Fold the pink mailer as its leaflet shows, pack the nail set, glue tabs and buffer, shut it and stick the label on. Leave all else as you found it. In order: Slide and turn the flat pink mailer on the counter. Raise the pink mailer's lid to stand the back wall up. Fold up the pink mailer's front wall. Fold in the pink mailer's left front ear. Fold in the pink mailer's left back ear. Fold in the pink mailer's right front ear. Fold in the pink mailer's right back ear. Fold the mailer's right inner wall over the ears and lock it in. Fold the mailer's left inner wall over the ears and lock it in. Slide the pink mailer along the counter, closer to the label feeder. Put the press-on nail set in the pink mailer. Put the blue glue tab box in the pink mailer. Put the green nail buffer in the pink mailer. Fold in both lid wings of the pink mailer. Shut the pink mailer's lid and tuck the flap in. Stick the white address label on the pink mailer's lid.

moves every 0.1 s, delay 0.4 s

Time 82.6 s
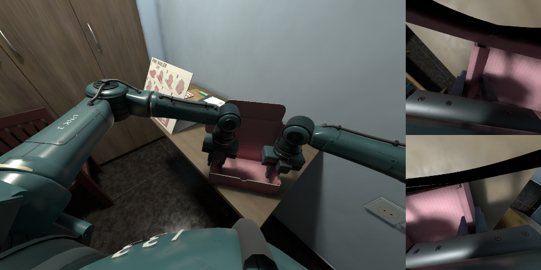C541 R563611318501600502598500479009e618552266 L512607328489599503597511480031e444541326

L495505503498500495490
L495505503499500497490
L496505502500500500491
L497505502500500502492
L497505502500500503493
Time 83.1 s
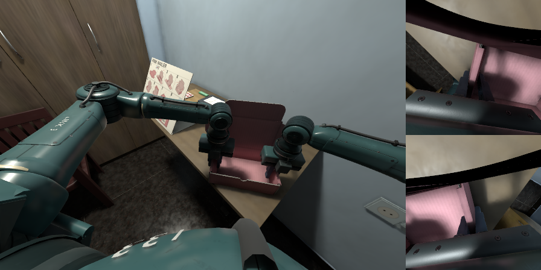C541 R563611318501600502598500479009e617552266 L511607328500600500598500479018e437542326

L498505502500500502493
L499505502500500502494
L500504502500500501495
hold
L500505502499500500497
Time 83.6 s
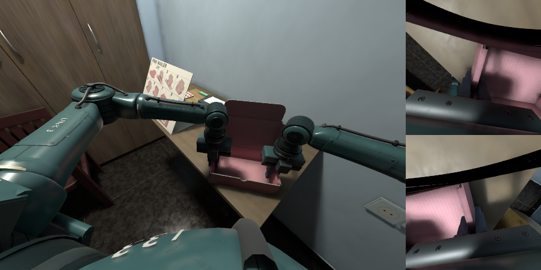C541 R563611318501600502598500479009e618552266 L510607328501600500598499479009e436543326

L500508502499500500497
L500511502
L500514502
L500517501
L500518501
L500518501499500500500
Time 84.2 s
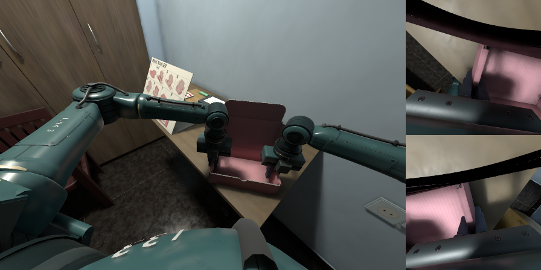C541 R563611318501600502598500479009e618552266 L510608328500600500598500479009e437543326

L500515501
hold
hold
L499510500499500501510
L499509500499500501519
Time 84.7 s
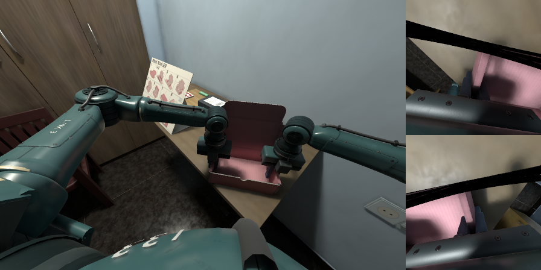C541 R563611318501600502598500479009e618552266 L510611329500600501598500479010e437545326

L500508500
L503507500
L506507499
R500511499 L506505499499500499506
R500509499 L505494499
